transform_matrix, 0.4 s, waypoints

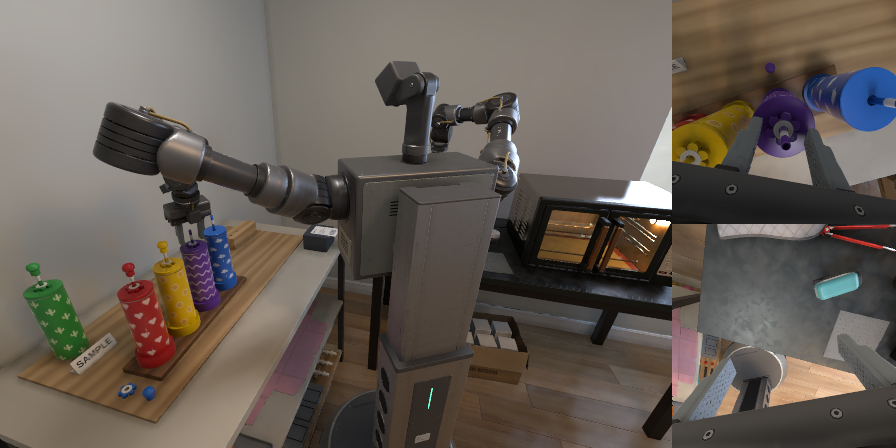R 564 -386 1114, 0 0 -100, 0 -100 0, 110. L 239 594 1108, 18 11 -98, 54 -84 0, 47. Base. Camera -647 370 1532, 88 -21 -43, -24 -97 0
right matrix: 1.000 0.000 0.000 0.564 0.000 -1.000 -0.001 -0.386 0.000 0.001 -1.000 1.114; gripper: 0.110
left matrix: 0.821 0.543 0.177 0.239 0.531 -0.840 0.114 0.594 0.210 0.001 -0.978 1.108; gripper: 0.047
base: 0.000 0.000 0.000

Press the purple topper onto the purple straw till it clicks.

right matrix: 1.000 0.000 0.000 0.564 0.000 -1.000 0.000 -0.386 0.000 0.000 -1.000 1.114
left matrix: 0.834 0.543 0.098 0.248 0.539 -0.840 0.065 0.610 0.117 -0.002 -0.993 1.164; gripper: 0.042
